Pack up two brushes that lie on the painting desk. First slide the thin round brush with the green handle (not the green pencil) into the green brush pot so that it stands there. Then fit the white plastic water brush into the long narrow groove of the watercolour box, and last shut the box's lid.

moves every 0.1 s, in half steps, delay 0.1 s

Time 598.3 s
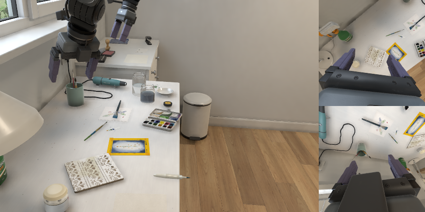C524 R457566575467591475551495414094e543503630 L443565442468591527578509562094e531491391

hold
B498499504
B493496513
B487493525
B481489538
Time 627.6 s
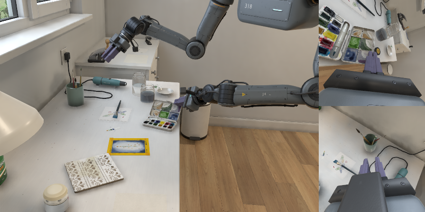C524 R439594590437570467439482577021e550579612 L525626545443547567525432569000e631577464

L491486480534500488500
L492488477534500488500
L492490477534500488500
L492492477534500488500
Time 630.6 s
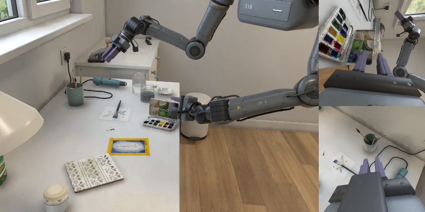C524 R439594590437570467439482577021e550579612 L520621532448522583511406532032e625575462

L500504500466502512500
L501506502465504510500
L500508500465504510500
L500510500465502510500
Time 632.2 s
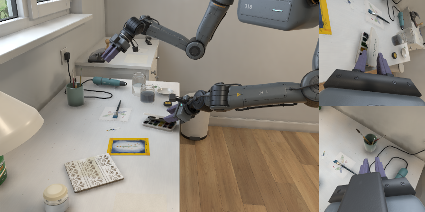C524 R439594590437570467439482577021e550579612 L515630517445558559529447579032e622570452

L495522487
L494520483498498501500
L491512480491498503500
L487506479483500506500
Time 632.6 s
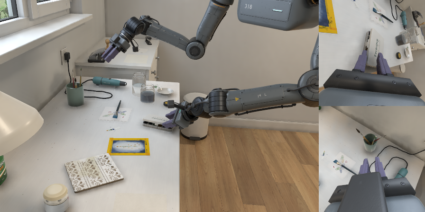C524 R439594590437570467439482577021e550579612 L514635514444559559529447580032e621570453

L473500490479500507500
L465500503477500508500
L471504508481500506500
L482510504487500505500
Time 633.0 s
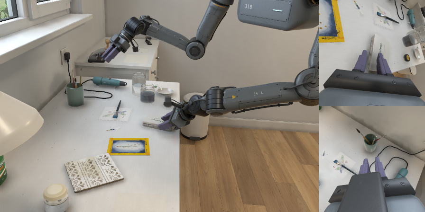C524 R439594590437570467439482577021e550579612 L509636512441564550531461587032e618569454

L496516499
L500514500496500501500
hold
hold
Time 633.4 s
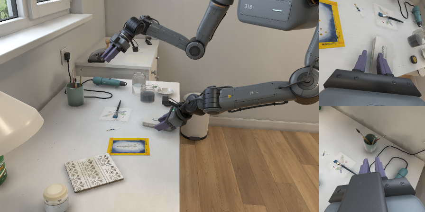C524 R439594590437570467439482577021e550579612 L507638512440565546532467589032e616569455

hold
L503494501497500499500
L504480501496500499500
L506456498492500503500
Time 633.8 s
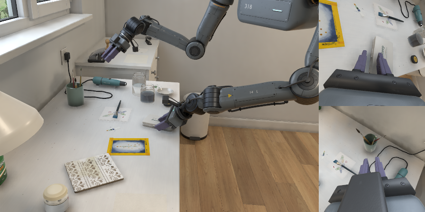C524 R439594590437570467439482577021e550579612 L507637513440566545532469589032e616569455

L514438493487500505500e526494476
L532428487483500506500e541492465
L547426484482500508500
L550434481481500506500
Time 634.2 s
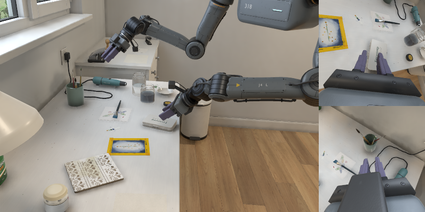C524 R439594590437570467439482577021e550579612 L512623511437568538533479592032e621567450

L543444483485500505500
L528460490489500504500
L517478494492500503500
L508490497
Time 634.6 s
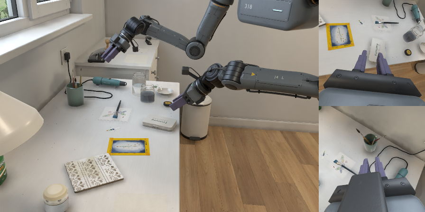C524 R439594590437570467439482577021e550579612 L520612507434569530533491594032e629564442

hold
hold
L498500501
hold
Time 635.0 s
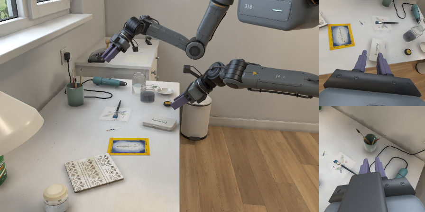C524 R439594590437570467439482577021e550579612 L521612507434569530533492594032e630564441

hold
hold
hold
hold
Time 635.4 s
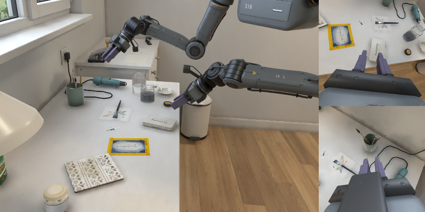C524 R439594590437570467439482577021e550579612 L521612507434569530533492594032e630564441

done
